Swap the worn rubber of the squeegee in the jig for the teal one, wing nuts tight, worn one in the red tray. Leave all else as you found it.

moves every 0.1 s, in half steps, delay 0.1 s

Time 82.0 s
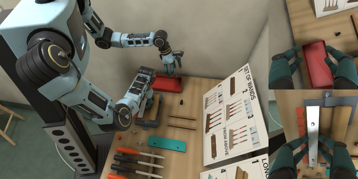C547 R498697407491600502597509478022t518481631i519519631m481518631r481481631e474628337 L545678449540591491454511412062t519539631i519461631m481461631r481540631e449631471

R499482497i500488496
R498482499
R499486497
hold
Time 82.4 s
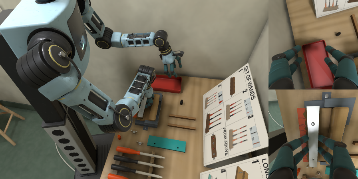C547 R498695407491600502597509478022t518481631i519519631m481519631r481481631e474628336 L545678449540591491454511412062t519539631i519461631m481461631r481540631e449631471

hold
R498498499
hold
R498492499
R498482499
R498468499
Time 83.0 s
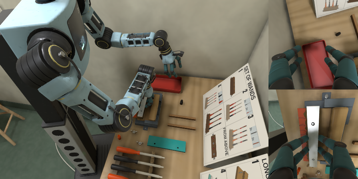C547 R498694407491600502597509478022t518481631i519519631m481519631r481481631e474628336 L545678449540591491454511412062t519539631i519461631m481461631r481540631e449631471

R498458499
R509460493
R528474483500496500500
R555488470500494500500
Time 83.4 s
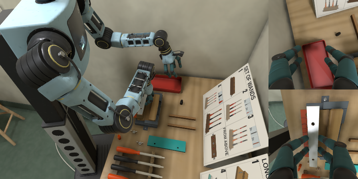C547 R499688407491600502597509478022t518481631i519519631m481519631r481481631e475627335 L545678449540591491454511412062t519539631i519461631m481461631r481540631e448631471

R580496456500492500500
R594498447500490500500e541472484
R602498444500488500500
R603498442500488500500
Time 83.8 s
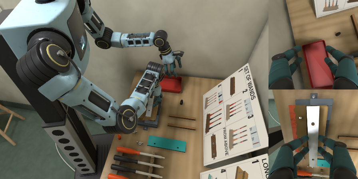C547 R512688400491600501598509483022t518481631i519519631m481519631r481481631e481623332 L545678449540591491454511412062t519539631i519461631m481461631r481540631e449631471

R603496442501488498500
R602500444499488497500
R602506444499488497500
R588530451498490499500
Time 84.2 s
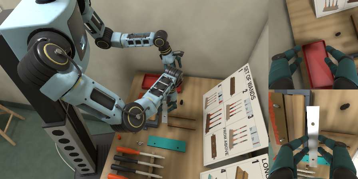C547 R529688390491600501599509490022t518481631i519519631m481519631r481481631e487618332 L545678449540591491454511412062t519539631i519461631m481461631r481540631e448631471

R564560463500490500500
R537576478501490498500r500510497
R515570489
R502554494500494496500
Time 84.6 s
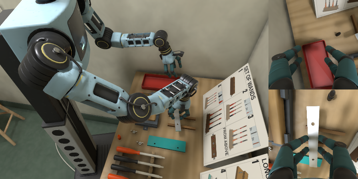C547 R540698384490599500599510496022t518481631i519519631m481519631r481481631e489615341 L545678449540591491454511412062t519539631i519461631m481461631r481540631e448631471

R497538497
R496524499
hold
R496506499500500500500
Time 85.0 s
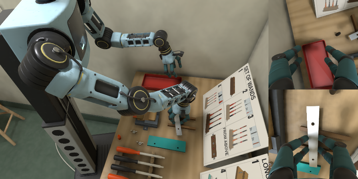C547 R541704384492600500600508497021t518481631i519518630m481518631r481481631e489615344 L545677449540591491454511412062t519539631i519461631m481461631r481540631e448631471

hold
hold
hold
R498498499500500500500
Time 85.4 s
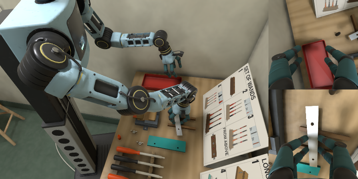C547 R541704384492600501600508498021t518480631i519517630m481518631r481480631e489615344 L545678449540591491454511412062t519539631i519461631m481461631r481540631e449631471

hold
hold
hold
hold
